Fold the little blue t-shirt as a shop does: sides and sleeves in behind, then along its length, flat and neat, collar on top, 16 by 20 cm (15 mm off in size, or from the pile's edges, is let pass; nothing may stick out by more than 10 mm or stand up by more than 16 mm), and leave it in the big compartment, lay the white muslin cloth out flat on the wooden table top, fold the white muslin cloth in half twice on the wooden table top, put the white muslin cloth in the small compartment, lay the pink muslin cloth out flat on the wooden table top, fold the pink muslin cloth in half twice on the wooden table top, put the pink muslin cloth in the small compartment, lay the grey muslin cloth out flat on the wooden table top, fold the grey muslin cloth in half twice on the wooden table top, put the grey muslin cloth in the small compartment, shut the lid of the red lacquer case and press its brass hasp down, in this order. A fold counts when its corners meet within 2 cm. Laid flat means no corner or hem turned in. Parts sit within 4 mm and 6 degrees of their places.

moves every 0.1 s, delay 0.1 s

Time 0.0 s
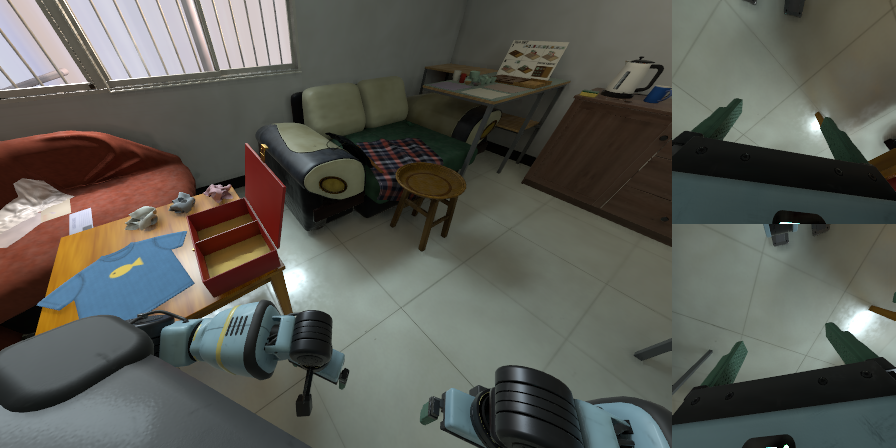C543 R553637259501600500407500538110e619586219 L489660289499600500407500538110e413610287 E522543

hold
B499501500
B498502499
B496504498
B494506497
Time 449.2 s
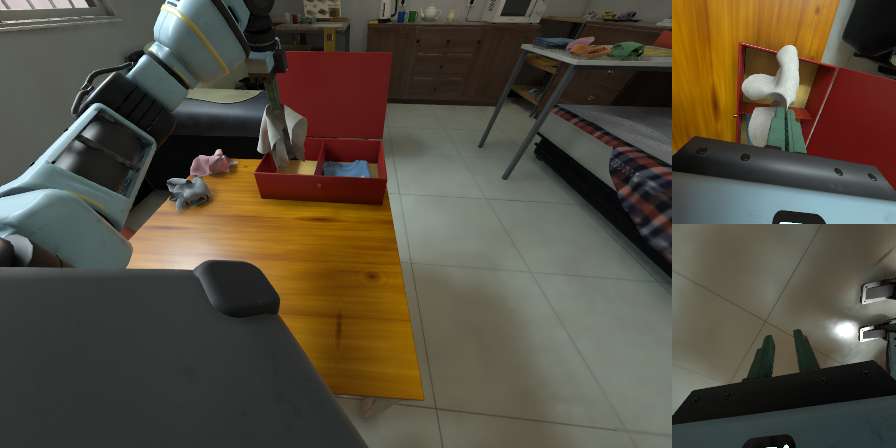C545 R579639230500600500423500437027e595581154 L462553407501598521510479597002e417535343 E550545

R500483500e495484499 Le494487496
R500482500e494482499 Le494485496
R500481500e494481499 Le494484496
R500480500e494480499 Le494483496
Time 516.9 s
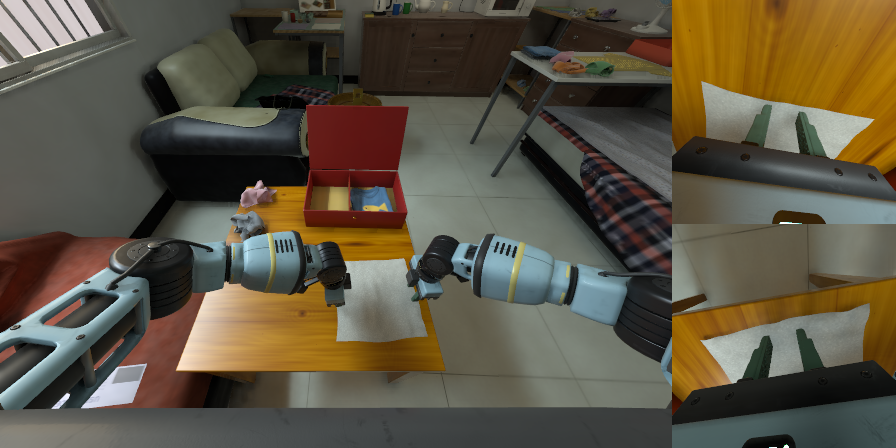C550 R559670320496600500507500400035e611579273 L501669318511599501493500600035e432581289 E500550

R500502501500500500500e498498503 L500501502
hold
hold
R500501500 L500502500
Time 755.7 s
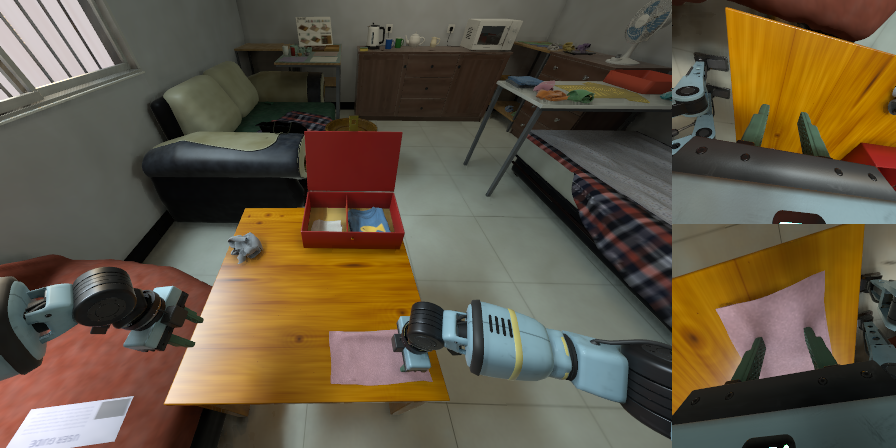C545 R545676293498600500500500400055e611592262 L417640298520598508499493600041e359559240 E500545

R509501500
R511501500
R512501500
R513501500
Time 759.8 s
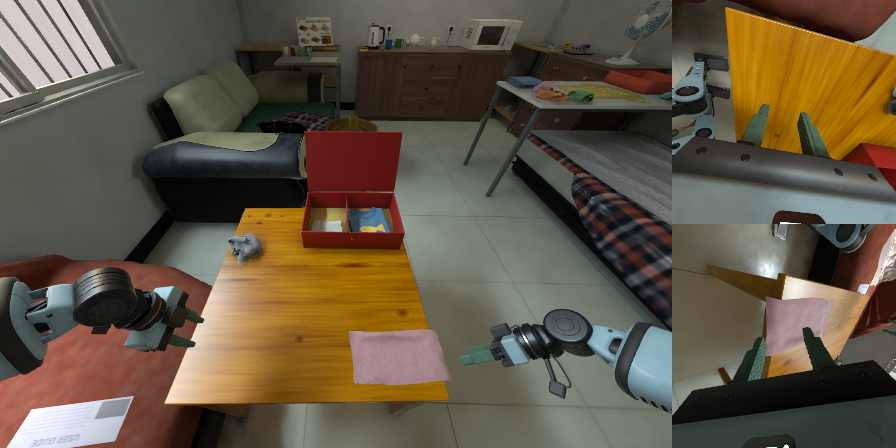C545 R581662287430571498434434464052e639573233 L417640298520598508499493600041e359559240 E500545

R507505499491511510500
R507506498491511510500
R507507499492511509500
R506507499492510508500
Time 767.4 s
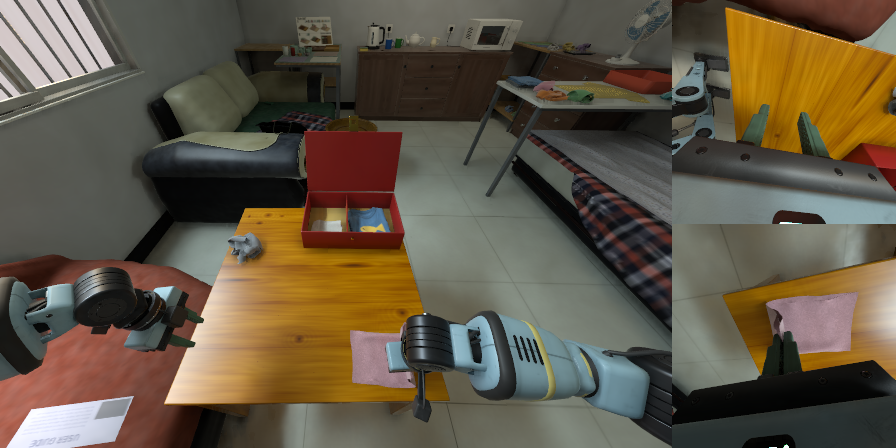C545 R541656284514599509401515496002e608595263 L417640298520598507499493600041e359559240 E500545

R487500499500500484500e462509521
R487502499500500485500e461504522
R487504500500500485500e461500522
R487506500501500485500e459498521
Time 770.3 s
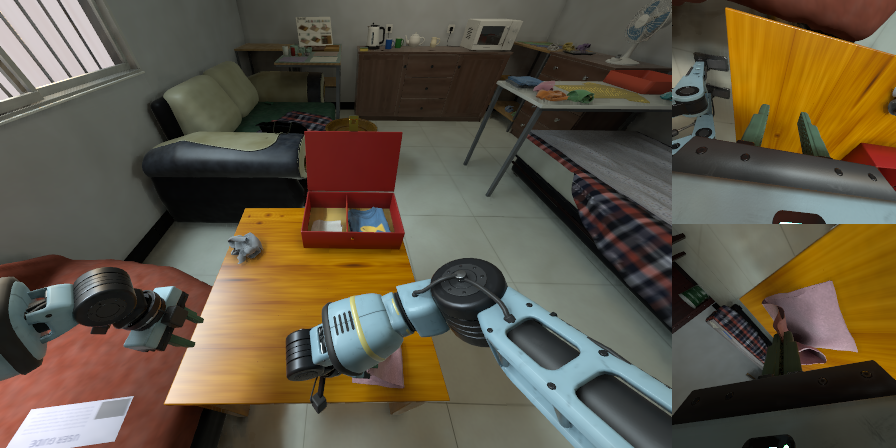C545 R524659287570571511431562538002e551579289 L417640298520598507499493600041e359559240 E500545

R500498504
hold
hold
hold
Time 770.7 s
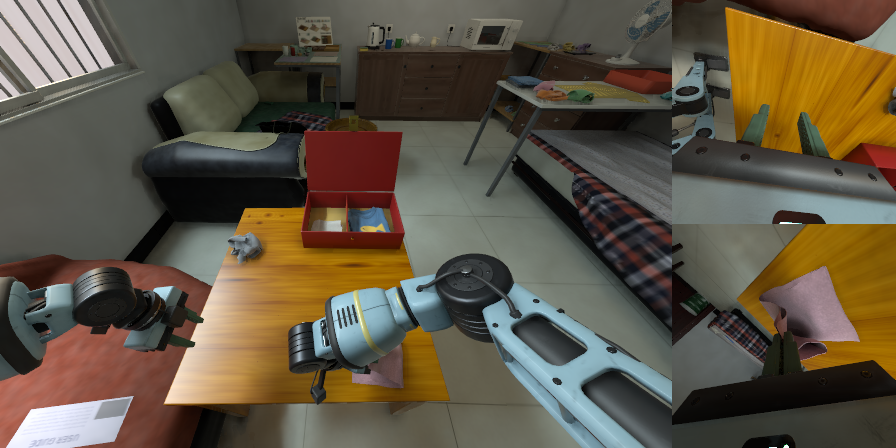C545 R524659289569571511431560541002e552579289 L417640298520598508499493600041e358559240 E500545

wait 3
R499502499498499499500
R497504499496496498500
R496506498494494496500
R495508497492492494500
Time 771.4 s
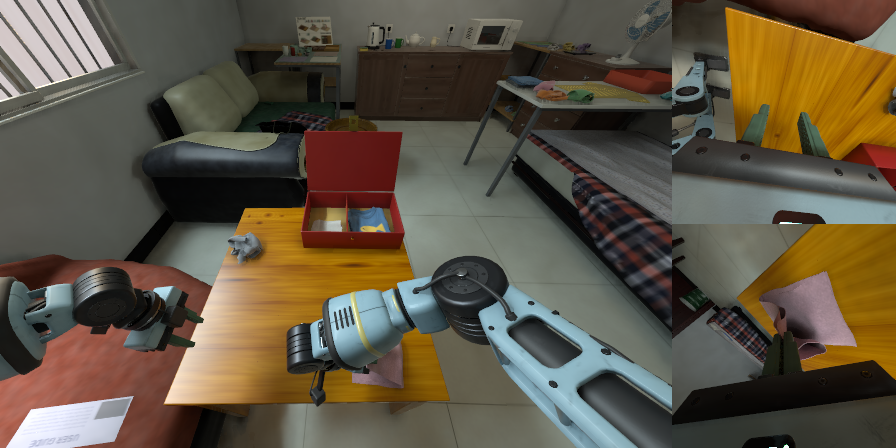C545 R523660288571569511432565534002e549580288 L417640298520598508499493600041e358559240 E500545

R494510496490490493500
R493511496489490494500
R493511496490491494500
R494511497492492495500
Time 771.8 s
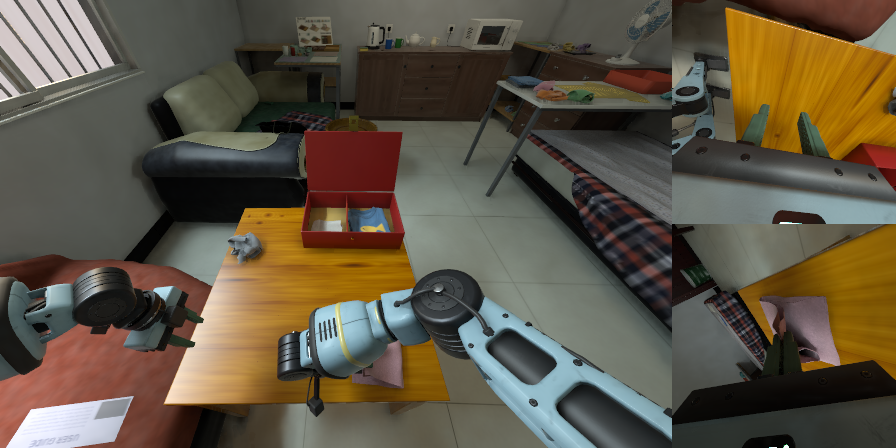C545 R520665287576563511436575513002e541584284 L417640298520598507499493600041e358559240 E500545

R495511497493494495500
R495510497493494495500
R496508497494495497500
R497505499496497498500
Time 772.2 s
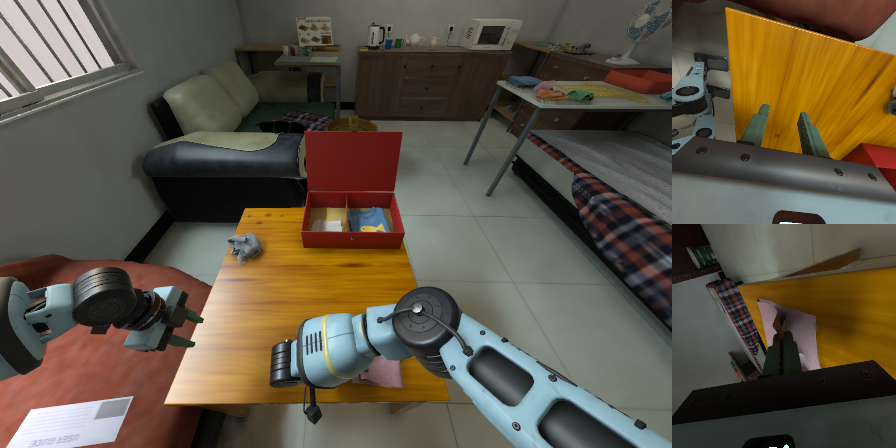C545 R518669285580559512440580500002e535588280 L417640298520598507499493600041e359559240 E500545

R499503499
hold
R500500500
hold
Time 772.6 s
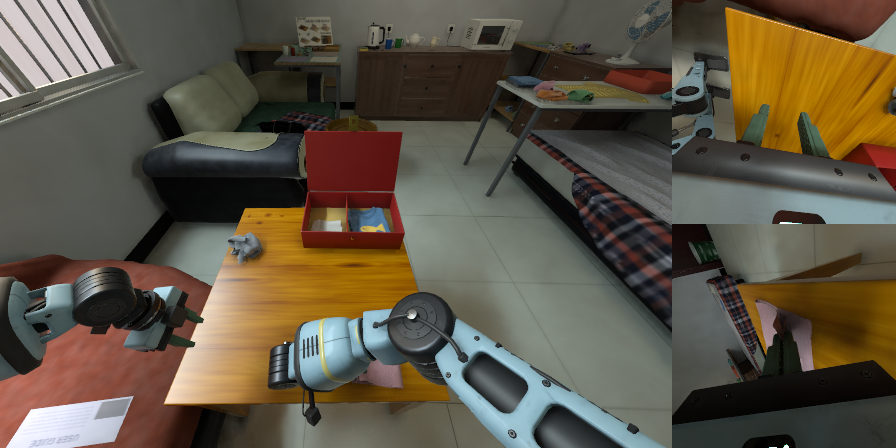C545 R518670285580559512441581498002e534589279 L417640298520598508499493600041e359559240 E500545

hold
R499501501
R499502502
R499503502
R499503502
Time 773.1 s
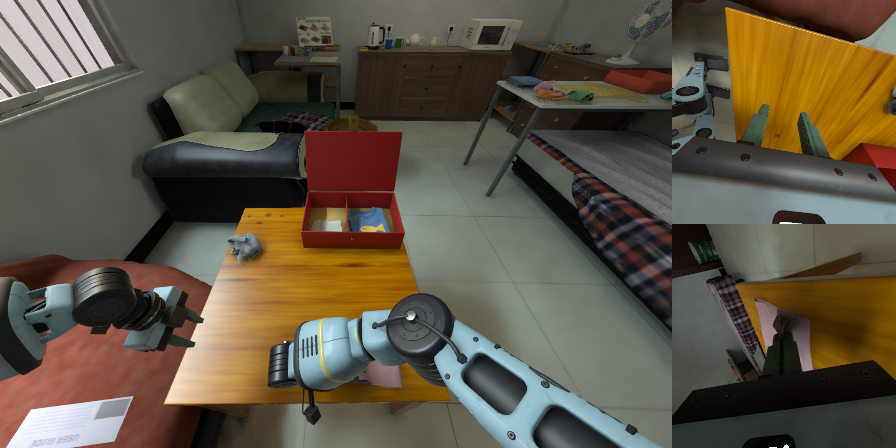C545 R518671286580559512441581498002e534589278 L417640298520598508499493600041e358559240 E500545

R499502501
hold
hold
R500500500499500500510
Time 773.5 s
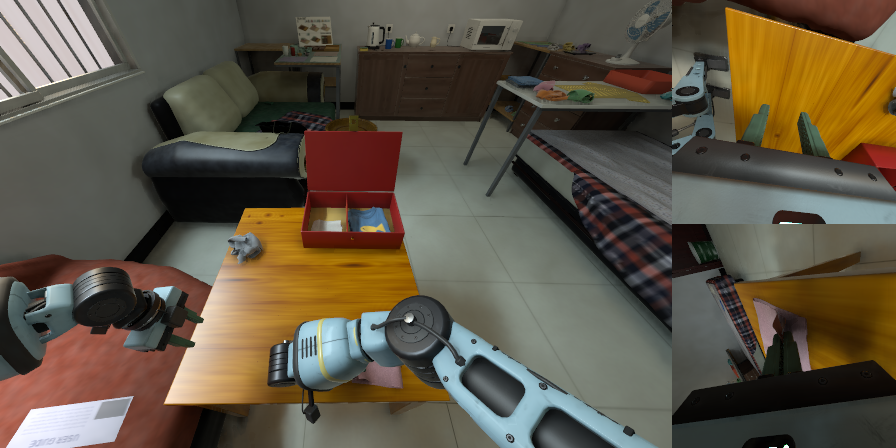C545 R517671286580559512441581498002e533590278 L417640298520598508499493600041e358559240 E500545

R500500500500500500507
R500500500500500500506
hold
hold
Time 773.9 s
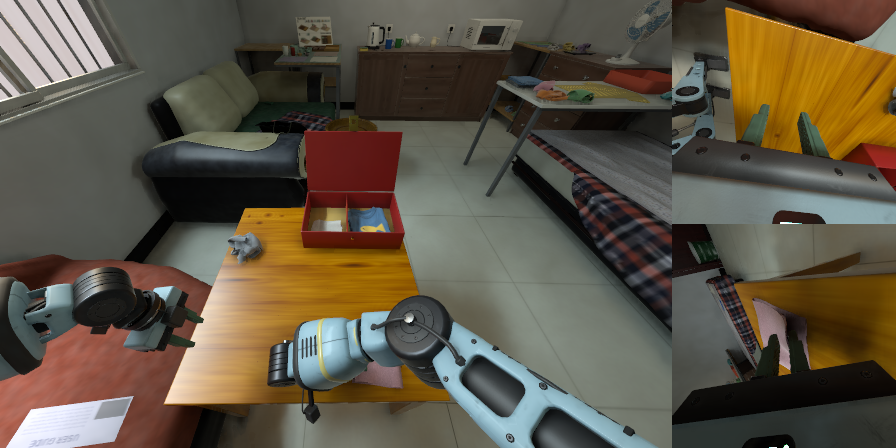C545 R517671286580559512441581498016e533590278 L417640298520598508499493600041e358559240 E500545

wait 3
Re504506497
Re506509496
R499499500
R497498500e502505497
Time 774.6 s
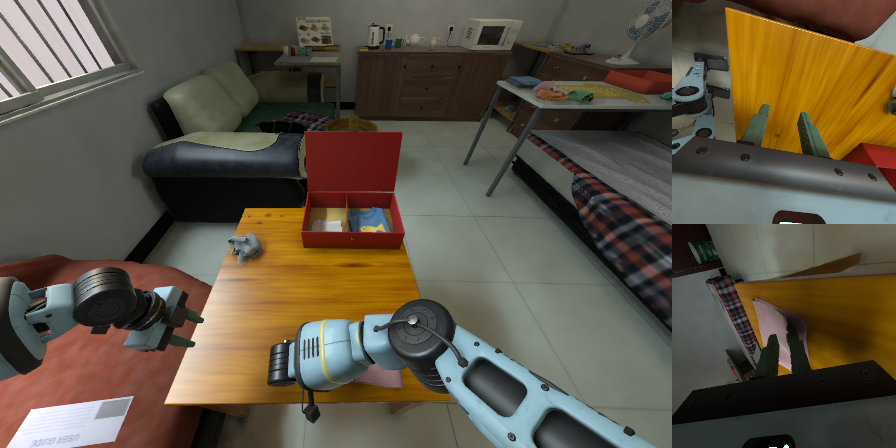C545 R517671286580559511441581498016e535592277 L417640298520598508499493600041e358559240 E500545

R495496499
R494495499
R491494499
R491494499
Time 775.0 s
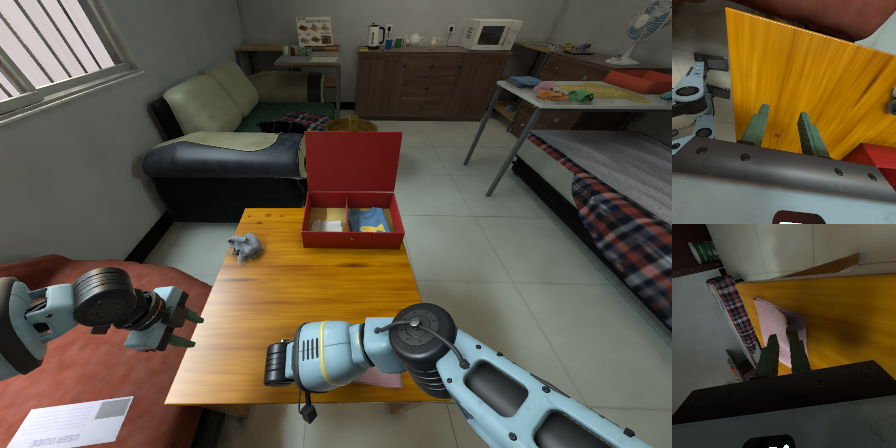C545 R515669286580559512441581498016e534593276 L417640298520598508499493600041e359559240 E500545

R491494498
R491494498
R493495499
R496496500
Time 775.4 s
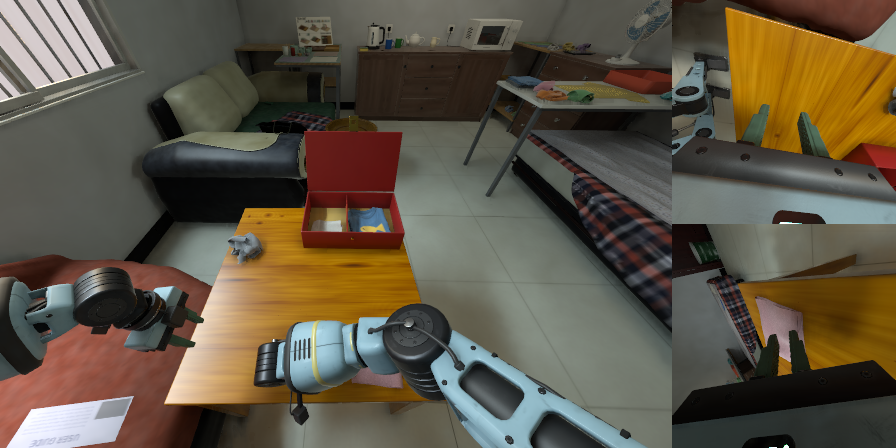C545 R511667285580559512441581498016e531592275 L417640298520598507499493600041e359559240 E500545

R498498500
hold
hold
R499495501500499503500
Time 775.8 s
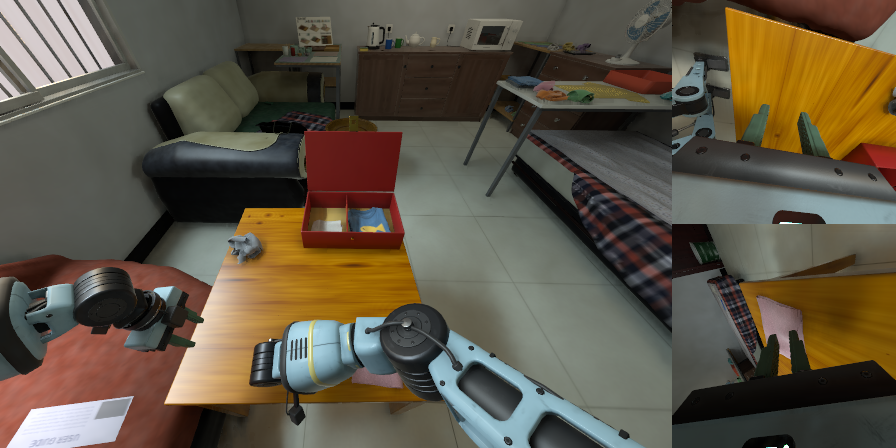C545 R510666285580559512441581498016e531591275 L417640298520598507499493600041e359559240 E500545

R497490502500499506500
R497483503500500511500
R497479504499500515500e526478525
R499478505498498515500e526470526
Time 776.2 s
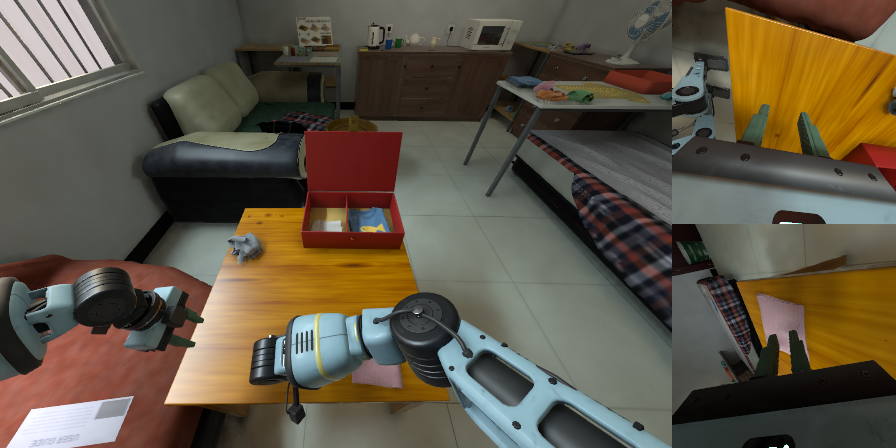C545 R509661286572568512431573497016e539585283 L417640298520598508499493600041e359559240 E500545

R501480505496495514500e525469523
R506482505494492513500e528470520
R511483505493490513500e534473517
R516484504493489512500e540477513
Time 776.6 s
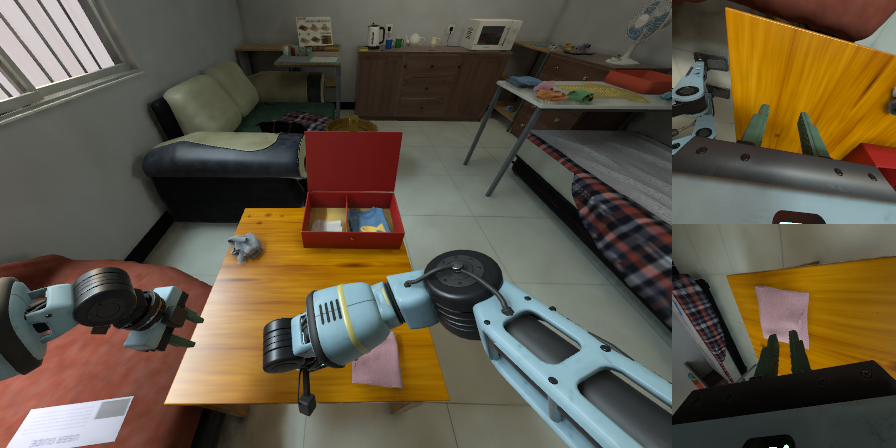C545 R510652288554583513418556485016e552572292 L417640298520598508499492600041e359559240 E500545

R520484504494488512500
R523485505494488512500
R525487506493488512500e553489499
R526489506493488511500
